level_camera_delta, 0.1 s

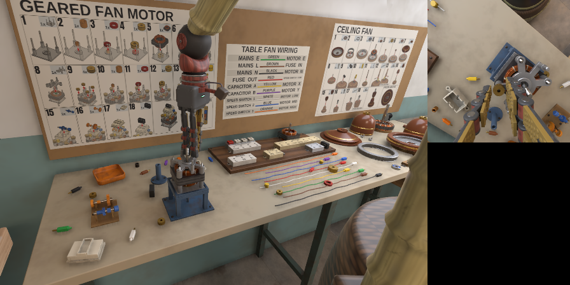R -45 287 610, 0 100 0, -43 0 -90, 25. Camera 459, 2 41 91, 100 -4 0

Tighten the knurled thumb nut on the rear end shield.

R500496501500450500500
